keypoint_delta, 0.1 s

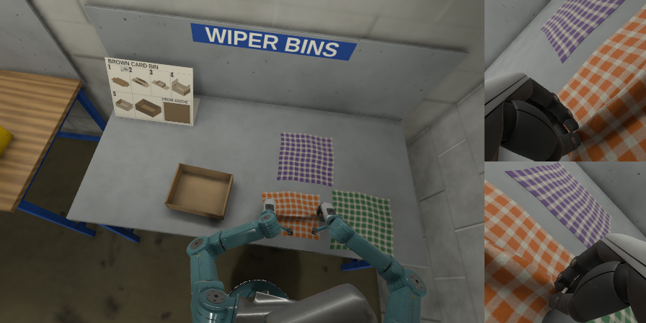R 400 1124 293, 0 100 1, 12 -1 99, 0, tips 16 42 124, 22 55 125, 3 54 124. L 167 1122 303, 0 100 -1, -11 -1 -99, 1, tips 16 -42 122, 22 -57 124, 5 -58 124. Base. Camera 1978, 4 90 44, 100 -5 0

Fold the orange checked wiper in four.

R500484501t503532483i497479490m501491495 L500484501501500506500500497t502487495i499509496m500504498 B500500500
